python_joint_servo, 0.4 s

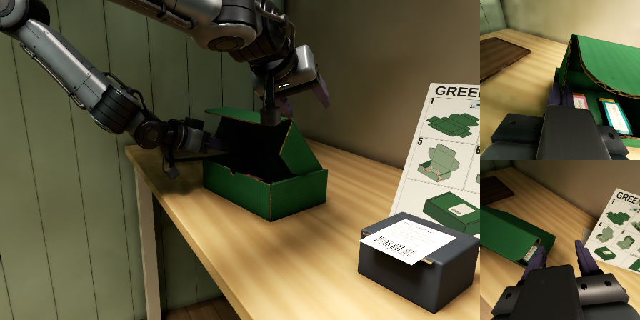R joints -30 24 -3 113 -21 -18 -6, 402 -217 239, 75 38 -55, 61 -73 33, 58. L joints -17 -9 -34 62 46 20 13, 375 69 106, 94 15 -31, 15 -99 0, 6. Torso joints 670. Base. Camera -12 -736 322, 46 85 -28, 88 -48 0
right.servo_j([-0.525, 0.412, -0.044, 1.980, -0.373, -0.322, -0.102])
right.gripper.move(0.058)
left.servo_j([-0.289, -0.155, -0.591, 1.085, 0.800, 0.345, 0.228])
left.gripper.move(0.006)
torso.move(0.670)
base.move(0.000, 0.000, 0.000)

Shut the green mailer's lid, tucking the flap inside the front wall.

right.servo_j([-0.396, 0.474, -0.175, 2.071, -0.483, -0.592, -0.153])
left.servo_j([-0.287, -0.156, -0.591, 1.083, 0.800, 0.346, 0.228])
left.gripper.move(0.004)
